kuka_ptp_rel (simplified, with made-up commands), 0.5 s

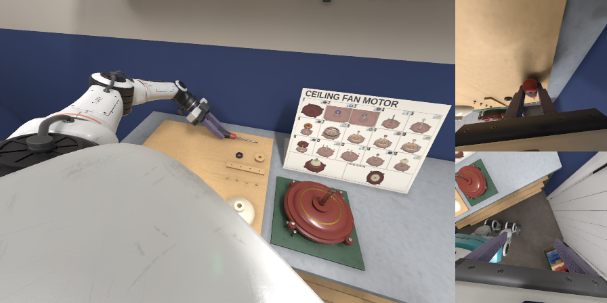R joints 18 132 14 105 -40 107 -159, 272 -379 430, 0 0 -100, 0 -100 0, 128. L joints 67 71 -95 44 154 -70 75, 493 527 33, 40 -59 -70, 83 56 0, 32. Torso joints 357. Base. Head 49 46. Camera 123 61 527, 45 53 -72, 76 -65 0

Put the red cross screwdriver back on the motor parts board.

R: PTP_REL {A1 -0.06, A2 0.04, A3 0.03, A4 -0.01, A5 0.02, A6 -0.02, A7 0.01}
L: PTP_REL {A1 -0.63, A2 -0.32, A3 0.10, A4 -0.81, A5 0.77, A6 -0.28, A7 -0.66}
L: GRIP(48.4)
